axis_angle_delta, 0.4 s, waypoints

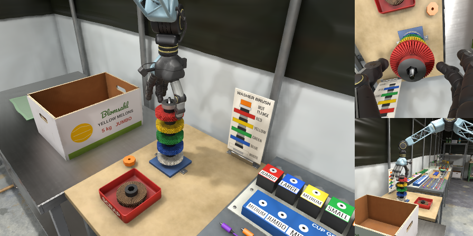R 802 265 261, 0 2 -100, -1 100 2, 100, tips 0 -65 177, 30 95 176, 0 58 178, -30 95 176. Camera 441 -408 664, 44 74 -51, 86 -51 0

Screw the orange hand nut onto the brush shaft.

position: -5.8 0.8 2.6; rotation: -0.02 0.01 1.00 18.4; gripper: 9.6; thumb: 0.0 -0.2 -0.1; index: 0.0 3.0 -1.9; middle: 0.0 -0.9 0.0; ring: 0.0 3.0 -1.9
